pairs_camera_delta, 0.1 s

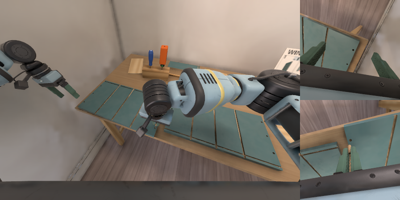R 28 100 442, 6 52 85, -94 -27 22, 6. L -401 -23 489, 25 67 70, -93 -3 37, 110. Base. Head 0 50. Camera 475, 0 -64 -77

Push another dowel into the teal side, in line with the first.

R: position x=-1 y=+2 z=+2 grip=-6 | L: position x=+0 y=+0 z=+0
